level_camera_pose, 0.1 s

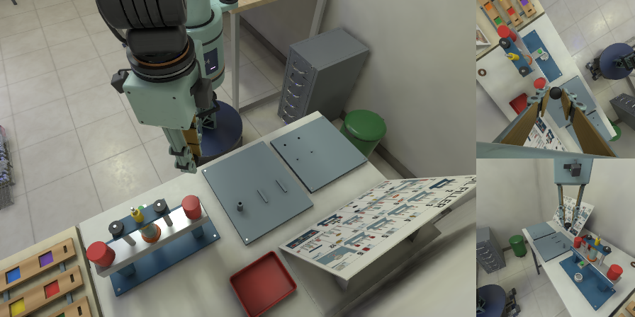R -100 483 328, 1 100 1, 17 -1 99, 32. Base. Camera 764, 0 83 56, 100 0 0
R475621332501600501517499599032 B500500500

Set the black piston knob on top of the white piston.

R467614323500600500517500599026
